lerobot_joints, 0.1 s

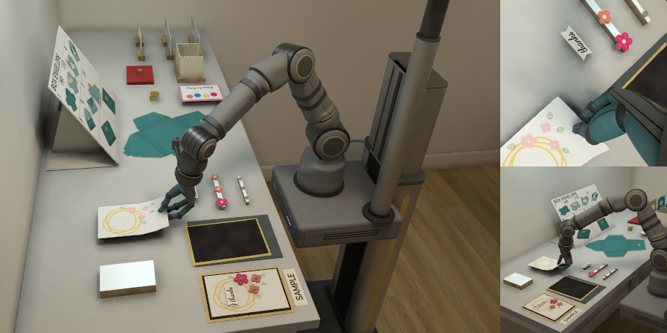R joints 2 24 30 98 -23 50 -142, 520 152 40, 78 1 -63, -63 0 -78, 0, tips 13 34 103, 18 42 105, 2 43 104. Torso joints 504. Base. Camera 587 1155 900, -22 -79 -58, -97 21 7
{"j1.pos": 1.6, "j2.pos": 23.8, "j3.pos": 30.1, "j4.pos": 98.3, "j5.pos": -23.1, "j6.pos": 49.8, "j7.pos": -142.1, "grip.pos": 0, "thumb_x.pos": 12.6, "thumb_y.pos": 34.1, "thumb_z.pos": 103.0, "index_x.pos": 17.6, "index_y.pos": 41.6, "index_z.pos": 104.9, "middle_x.pos": 1.5, "middle_y.pos": 42.5, "middle_z.pos": 103.7, "t1.pos": 503.7, "forward.pos": 0.0, "left.pos": 0.0, "turn_left.pos": 0.0}

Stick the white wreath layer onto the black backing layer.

{"j1.pos": 1.8, "j2.pos": 27.5, "j3.pos": 31.0, "j4.pos": 87.3, "j5.pos": -20.6, "j6.pos": 60.9, "j7.pos": -146.4, "grip.pos": 0, "thumb_x.pos": 18.6, "thumb_y.pos": 66.6, "thumb_z.pos": 82.0, "index_x.pos": 14.9, "index_y.pos": 18.7, "index_z.pos": 90.3, "middle_x.pos": 4.6, "middle_y.pos": 32.8, "middle_z.pos": 98.2, "t1.pos": 503.8, "forward.pos": 0.0, "left.pos": 0.0, "turn_left.pos": 0.0}
